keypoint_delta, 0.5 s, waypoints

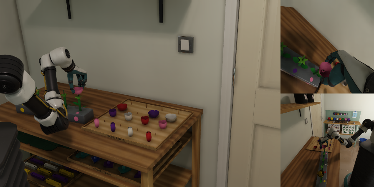R -345 520 1431, 1 100 0, 41 0 91, 50, tips 14 12 124, 23 77 126, 6 77 125, -10 41 60, -22 41 54. Base. Camera 693, -2 37 93, 100 5 0

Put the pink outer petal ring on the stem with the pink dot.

R500511500506500514494500487t501505499i500497500m500497500r500500500l500500500 B500500500
